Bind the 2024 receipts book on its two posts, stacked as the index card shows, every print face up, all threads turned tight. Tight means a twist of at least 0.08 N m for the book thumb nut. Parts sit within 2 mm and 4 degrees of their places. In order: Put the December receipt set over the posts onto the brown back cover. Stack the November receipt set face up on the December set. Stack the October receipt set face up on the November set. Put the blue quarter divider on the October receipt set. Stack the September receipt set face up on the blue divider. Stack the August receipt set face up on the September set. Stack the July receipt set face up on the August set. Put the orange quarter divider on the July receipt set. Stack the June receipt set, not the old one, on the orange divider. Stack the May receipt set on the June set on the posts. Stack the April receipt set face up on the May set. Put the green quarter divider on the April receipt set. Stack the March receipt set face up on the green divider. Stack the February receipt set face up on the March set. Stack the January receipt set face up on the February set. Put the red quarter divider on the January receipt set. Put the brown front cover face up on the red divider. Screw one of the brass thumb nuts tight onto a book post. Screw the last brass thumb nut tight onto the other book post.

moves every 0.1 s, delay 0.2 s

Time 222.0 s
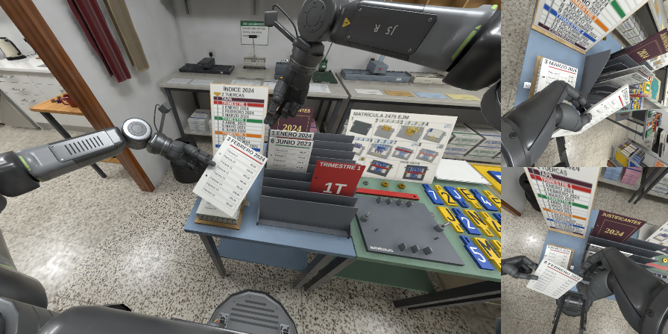C545 R512557354452577459526558577014t515533624i524561626m507561625r490541564l478540558e582514295 L469593347589516456483423439000t515463624i524448625m506449625r490459557l479460552e376557288 E508545

R511501507507496494500 L489525505483492501500r499499499l500499499
R511502508507497494500 L489524505483491501500
R511502507507497494500l501499500 L489524505482491502500
R511501507507497494500 L489524505482491501500
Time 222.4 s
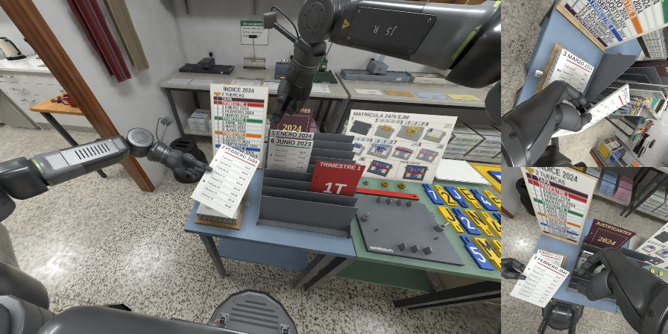C545 R516558358460584464526549583014t515533624i524561626m507561625r490541566l478540559e582513294 L465602349592508463490411455000t515463624i524448625m506449625r490459557l478459551e378559290 E508545

R511501507507496494500 L489524504483492501500
R510501507507496494500 L490523504484492501500
R511502507507497494500 L491523504485492502500e507504509
R511502507507497494500 L492522504487493503500
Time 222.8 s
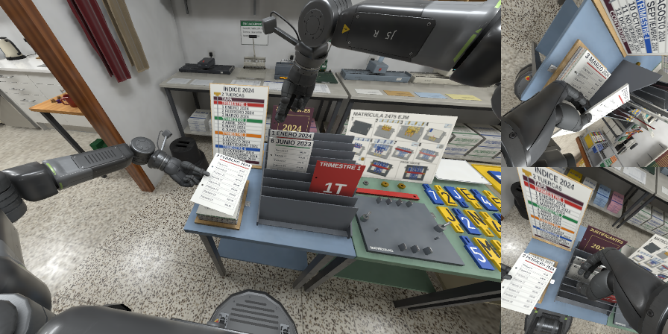C545 R521560362470591471526537589014t515533624i524561626m507561625r490541566l479539559e582512293 L460613352597501475496402480000t515463624i524448625m506449625r490458556l478458551e379562291 E508545

R511502507507497494500e500496497 L494520502491495504500
R511501507507496494500e499496498 L498518500496497505500
R510501507507496494500e500497498 L500514499500499507500
R510502507507497494500 L501508499501500509500
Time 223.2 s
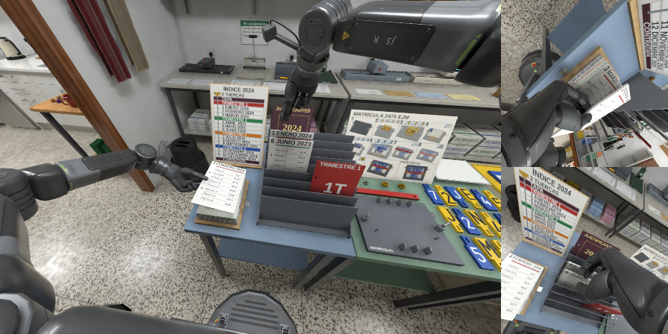C545 R525561366479595479524526593014t515533624i524561626m507561625r490541566l479539559e583511292 L456623355599501484501400499000t515463624i524448625m506449625r490458556l478458551e382564294 E508545

R511502507507497494500 L502502499502500512500
R511502507507497494500 L502498499503500515500
R511502507507496494500 L502497498503500517500
R511503507507496495500 L502496499503500518500
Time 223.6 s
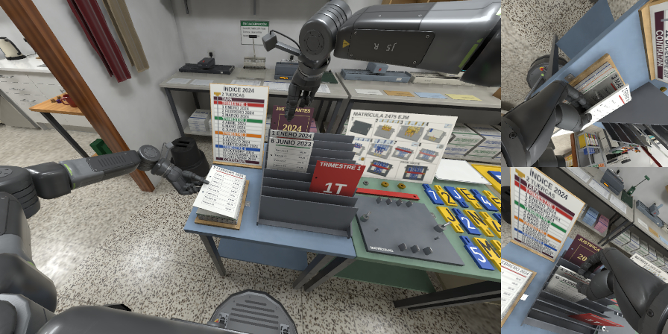C545 R529562369487598486522517596014t515533624i524561626m507561625r490541566l479539559e583510292 L456628355598510485510401499000t515463624i524448625m506449625r490458556l478458551e382563295 E508545

R510506506506497495500 L502496499503500519500
R509512505505498495500 L503496499503500519500
R507515504504498496500 L503497499503500519500
R504516502e501504502 L503497499502500519500e511481512
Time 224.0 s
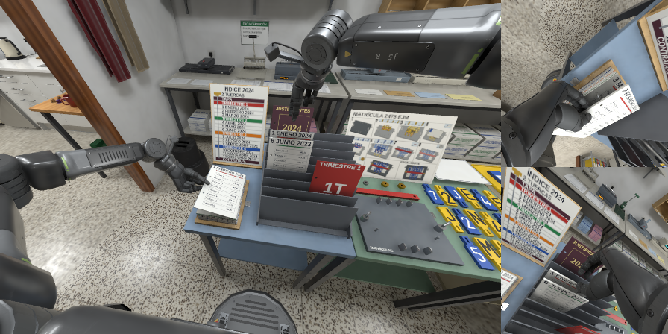C545 R534564373496600496517505598014t515533624i524561626m507561625r490541566l479539559e585510291 L456628355592537486537407494000t514462624i523449625m506449625r490458556l478458551e383556297 E508545

R503514500 L502497498502500516500
R502511499501500500500 L502497498502500513500t500485495m500509495r500499500
R501508498 L501498498501500509500
hold
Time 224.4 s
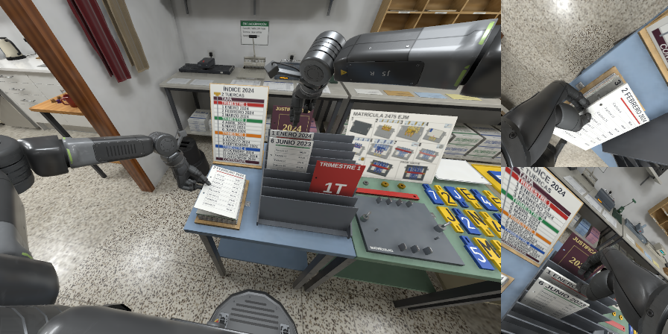C545 R535571375500600499515501599014t515533624i524561626m507561625r490541566l479539559e585511292 L456628355580559488559420491000t514462623i524448625m506448626r490458556l478458551e387549301 E508545

hold
hold
R501504499501500500500 L500501499
R501509499502500500500 L500502500
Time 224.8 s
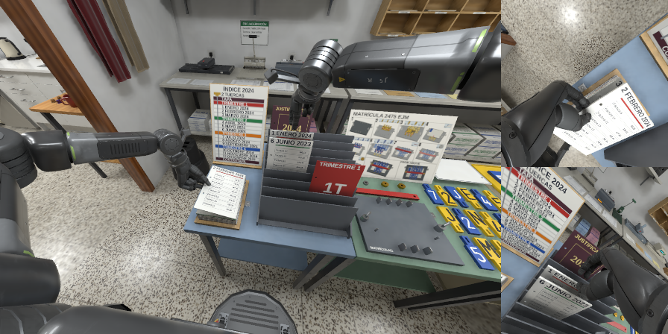C545 R535573375500600500515500599014t515533624i524561626m507561625r490541566l479539559e585512292 L456628355575565489565424490000t514462624i524447625m507448626r490457556l478458551e388548302 E508545

R501511499 L500502500
R500509498 L500502500
R500507498501500500500 L500503499
R501506498 L501504499
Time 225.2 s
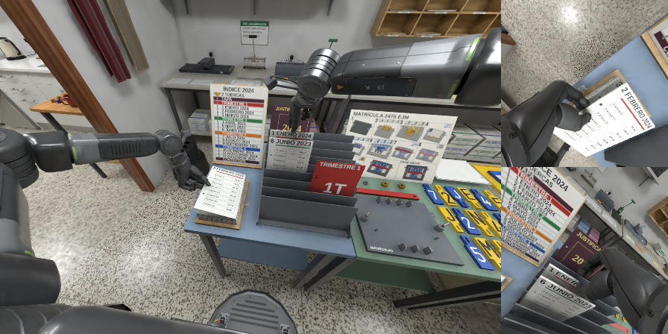C545 R535577375500600502515498599014t515533624i524561626m507561625r490541566l479539559e586513293 L456629355575565488565424491000t514462624i524447625m507448626r490457556l478458551e388548303 E508545

R501506497 L501504499t501486495m498510494
R501506497 L501504499
R501505497 L501504499
R501504498 L501504499
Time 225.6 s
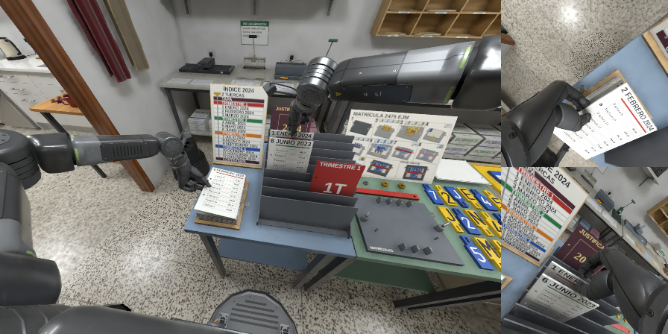C545 R535580375501600502515498599014t515533624i524561626m507561625r490541566l479539559e586514293 L456631355575565488564424491000t514462624i524447626m506447626r490457556l478458551e389549303 E508545

R501503498
hold
hold
hold
